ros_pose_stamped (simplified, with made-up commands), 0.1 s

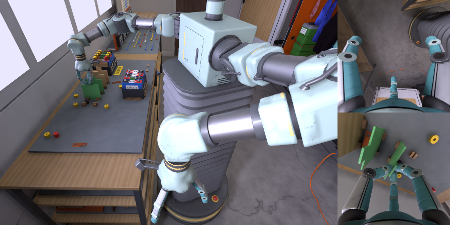R 568 -475 147, 0 0 -100, 35 94 0, 7, tips 0 -12 148, 9 6 148, -10 6 147. L 334 418 234, 0 0 -100, 0 -100 0, 142, tips 0 82 147, 71 -41 147, -71 -41 147. Base. Camera 438 640 729, -27 -72 -64, -94 34 1
right_pose: {position: {x: 0.5679, y: -0.4746, z: 0.1471}, orientation: {x: 0.176, y: 0.984, z: 0.000, w: 0.000}}
right_gripper: {position: 0.0073}
right_thumb: {thumb_x: 0.0000, thumb_y: -0.0116, thumb_z: 0.1475}
right_index: {index_x: 0.0092, index_y: 0.0062, index_z: 0.1479}
right_middle: {middle_x: -0.0105, middle_y: 0.0064, middle_z: 0.1473}
left_pose: {position: {x: 0.3335, y: 0.4184, z: 0.2344}, orientation: {x: 1.000, y: 0.001, z: -0.001, w: 0.001}}
left_gripper: {position: 0.1421}
left_thumb: {thumb_x: 0.0000, thumb_y: 0.0820, thumb_z: 0.1466}
left_index: {index_x: 0.0711, index_y: -0.0410, index_z: 0.1465}
left_middle: {middle_x: -0.0711, middle_y: -0.0410, middle_z: 0.1465}
base: {forward: 0.0000, left: 0.0000, turn_left: 0.000}

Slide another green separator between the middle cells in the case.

right_pose: {position: {x: 0.5679, y: -0.4746, z: 0.1467}, orientation: {x: 0.176, y: 0.984, z: 0.000, w: 0.000}}
right_gripper: {position: 0.0043}
right_thumb: {thumb_x: 0.0000, thumb_y: -0.0130, thumb_z: 0.1468}
right_index: {index_x: 0.0103, index_y: 0.0054, index_z: 0.1464}
right_middle: {middle_x: -0.0045, middle_y: 0.0024, middle_z: 0.1463}
left_pose: {position: {x: 0.3337, y: 0.4183, z: 0.2343}, orientation: {x: 1.000, y: 0.001, z: -0.001, w: 0.000}}
base: {forward: 0.0000, left: 0.0001, turn_left: 0.000}
